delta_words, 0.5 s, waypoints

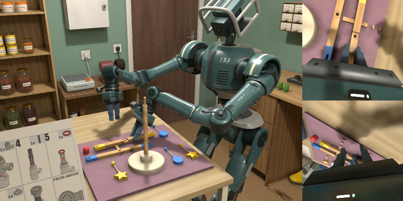R -176 549 1193, 6 94 -32, 38 28 88, 42. L -82 601 1109, -44 87 -23, -46 0 89, 19. Base. Camera 639, -1 36 93, 100 1 0

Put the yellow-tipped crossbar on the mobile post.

R left 9 up 9 tipaway 2 ccw 2 tipleft 4 L right 1 up 24 near 1 cw 1 tipleft 1 close 19 B500500500
